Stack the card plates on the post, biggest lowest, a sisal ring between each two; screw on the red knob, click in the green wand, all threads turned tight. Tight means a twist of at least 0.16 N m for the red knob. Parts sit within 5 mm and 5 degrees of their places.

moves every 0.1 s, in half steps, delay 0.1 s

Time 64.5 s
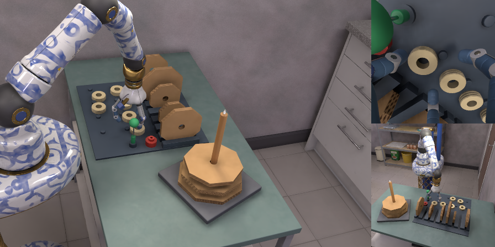C539 R475753558500600500438501578076t500453647i540523647m460523647e455624514

hold
R502520499
R503540497t500503500i498499500m502498500
R503544497t500509500i493496500m507496500
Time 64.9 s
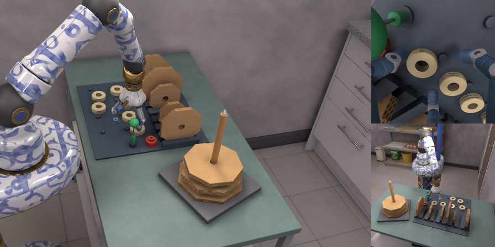C539 R475757558500600500438500578076t500454647i540523647m460523647e457627515

R501538498t500502500i498499500m502499500
R498524499500500500500t500505499i493496499m507496499
Rt500504500i497498500m504498500
Rt500505500i496498500m504497500
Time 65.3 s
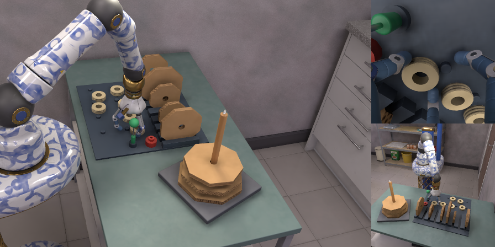C539 R475762558500600499438500578062t500460646i534519646m466520647e458631518

Rt500501500m502498500
R502494501t500504499i494497499m507495498
R504474501t500506498i493496498m509494497
R510448503500502500500
R526426504500504500500t500508498i495497498m508492498
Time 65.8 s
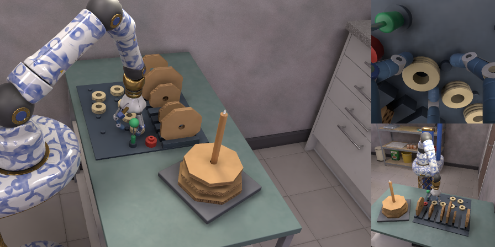C539 R476757558500600500438500579055t500462646i527515645m469521646e457627515

R544412505498508499500i497498499
R553408504498510499500
R555408498501512498500
R557410490501514498500m506490498
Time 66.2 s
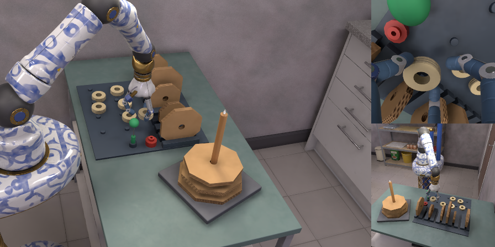C539 R487737559501600499444501583052t500462646i524514644m470521646e456619507

R559412484499516498500
R560414481499516498500
R560416474499516498500
R560420466499518498500
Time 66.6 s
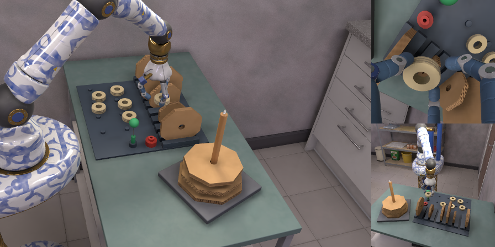C539 R500717555503600499455503589052t500462646i524514644m469520646e455614500

R560422462499520498500
R561424456499520498500
R561428450499522498500
R561432443497522495500
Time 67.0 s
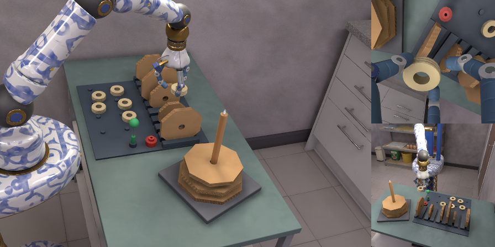C539 R512702547504600498468504595052t500462646i524514644m469520646e455611494

R558436438497522495500
R558444432499524496500
R559450428499524496500m506490498
R560454424497524497500
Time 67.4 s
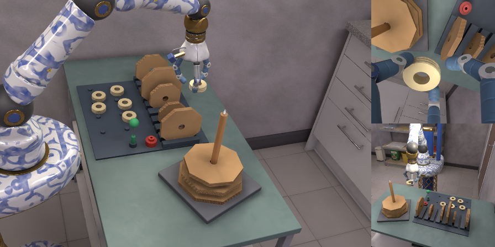C539 R526689533507600496485505599052t500462646i524514644m469520646e457610489

R560462420497524497500
R560474418499524496500
R560480418499522496500
R552490432499518496500
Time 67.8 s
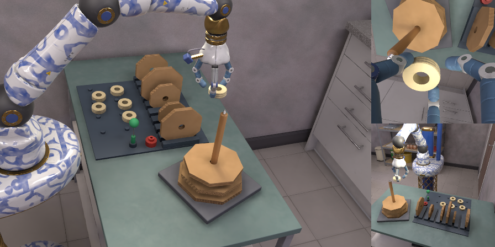C539 R540681516508599494504506600053t500462646i524514644m468519647e462613484

R542502452499512498500
R523502473498506499500
hold
hold
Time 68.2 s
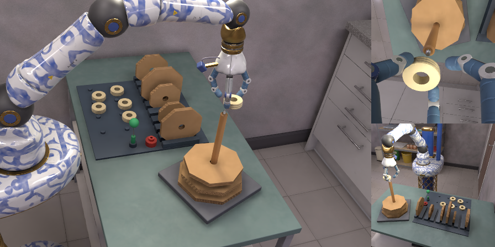C539 R548681507509599492512507599053t500462646i524514644m468519647e466616483

hold
R484510499
R467522498
R473526500
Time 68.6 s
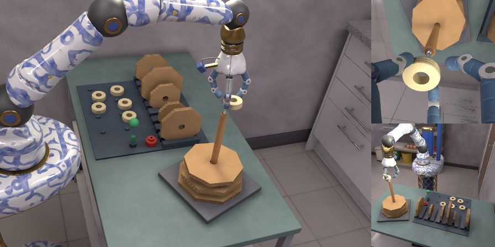C539 R545683507509599492512507599053t500462646i524514644m468519647e463612482

R489532501
R500534500500500500500
R500532500
R498530499499500498500
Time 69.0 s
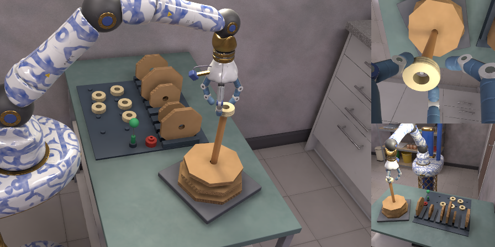C539 R543690507509599492512507599053t500462646i524514644m468519647e463612482

R500532500497500495500
R500536500491500489500
R498542501485500481500
R497548503482500476500
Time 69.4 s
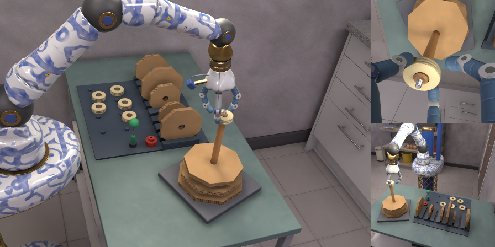C539 R543698506516598487512511599052t500462646i524514644m468519647e461611485

R497554503479500473500
R498550501480500475500
R498548501485500481500
R498558501491500487500
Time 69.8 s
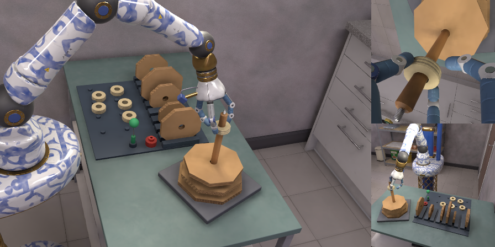C539 R543709506533591475515521597052t500462646i524514644m468519647e457612494

R500572500
R500578500
R500580500t500506499m505493498
R500570500t500502500m502497500
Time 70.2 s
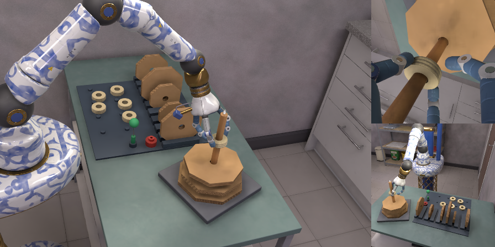C539 R543725506537589472516523596052t500462646i524514644m468519647e462619500

R500556500t500499500m499500500
R500530500t500499500i501501500m499500500
Rt500498500i502501500m498501500
Rt500498500i503502500m498501500
